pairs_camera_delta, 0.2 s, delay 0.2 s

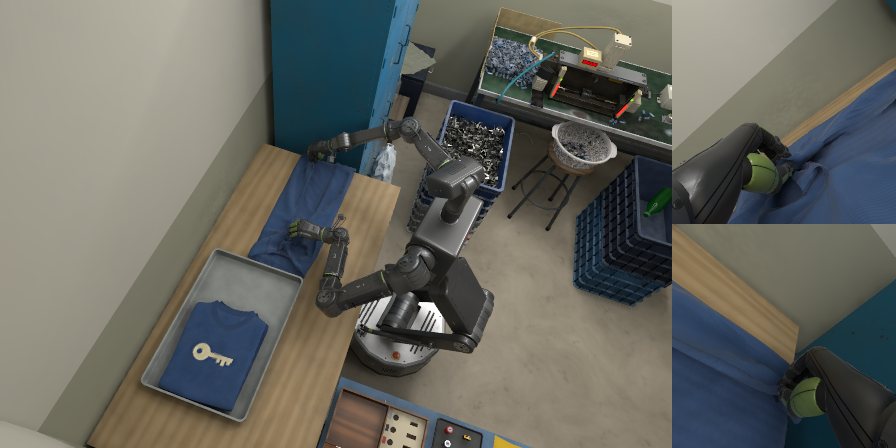R -103 -300 2154, -20 48 86, -91 -41 2, 0, tips 15 49 120, 17 60 126, 4 54 124, -13 51 122, -28 53 110. L -174 29 1924, -65 23 72, 69 57 44, 0, tips 19 -47 121, 22 -61 127, 4 -55 124, -13 -51 121, -28 -53 109. Base. Camera 2490, 9 -53 -84

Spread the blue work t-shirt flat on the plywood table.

R: position x=+0 y=+1 z=+1 rotation rx=-0.1 ry=+0.1 rz=+0.0 thumb thumb_x=+4 thumb_y=+20 thumb_z=-11 index index_x=+2 index_y=-22 index_z=-9 middle middle_x=+1 middle_y=-5 middle_z=-2 ring ring_x=+0 ring_y=+1 ring_z=+0 little little_x=+0 little_y=+0 little_z=+0 | L: position x=+0 y=+1 z=+1 rotation rx=-0.1 ry=-0.5 rz=+0.3 thumb thumb_x=+0 thumb_y=-22 thumb_z=-12 index index_x=-3 index_y=+23 index_z=-9 middle middle_x=+1 middle_y=+8 middle_z=-4 ring ring_x=+0 ring_y=-1 ring_z=+0 little little_x=+0 little_y=+0 little_z=+0 | base forward=+0 left=+0 turn_left=+0.0
